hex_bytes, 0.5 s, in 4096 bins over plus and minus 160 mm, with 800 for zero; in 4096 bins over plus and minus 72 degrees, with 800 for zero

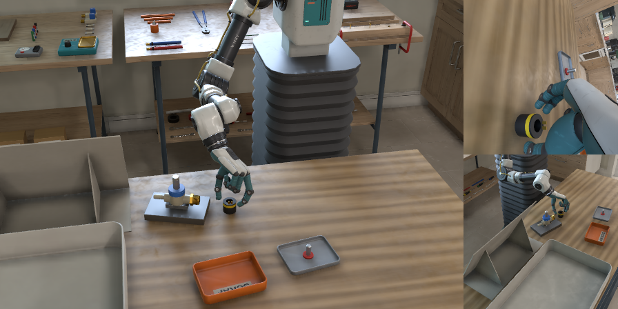R -7 908 1198, -19 90 -39, 91 1 -41, 50, tips 15 14 125, 24 79 125, 6 79 125, -10 40 64, -21 39 57. Base. Camera 945, 0 54 84, 100 0 0

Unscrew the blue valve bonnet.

5C17643F78438259257C18008008008008008008008008008017FF8138047FD813800800800
